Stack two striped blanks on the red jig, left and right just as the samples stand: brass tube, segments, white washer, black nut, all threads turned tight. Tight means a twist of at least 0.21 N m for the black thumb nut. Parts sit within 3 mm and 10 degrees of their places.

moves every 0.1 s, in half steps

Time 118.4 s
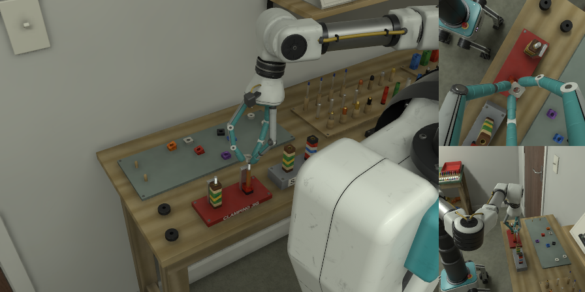C538 R512661438485598485448505585017t500492699i517509699m484509700e613584439

R504516494503492501500
R502520495501494502500
R501526496
R499528498m504499499
R499530498
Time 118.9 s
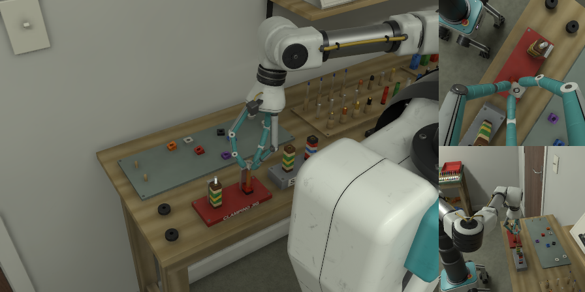C538 R512666437484598485445504583017t500492699i517509699m484508700e614586438

R499530498
R499530496
R499532496
R501542496
R501550497m503499499
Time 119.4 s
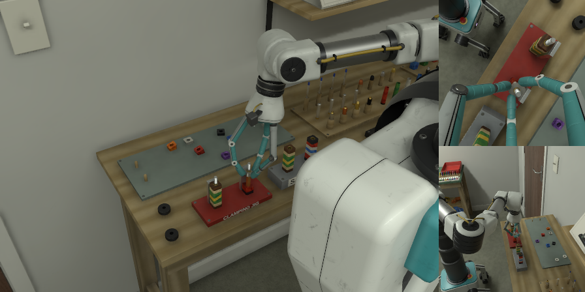C538 R512673437484598485445504583017t500492699i517509699m484508700e614588438

R499548498
R499538498
R499522496
hold
hold
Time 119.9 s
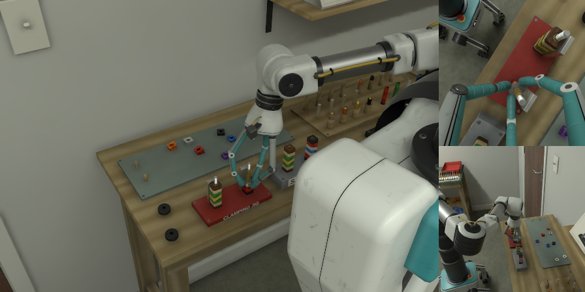C538 R512680437484598485445504583017t500492699i517509699m484508699e613591438

hold
hold
R501498497
Ri499500500m501500500
R502498495t500499500i501500500m499500500
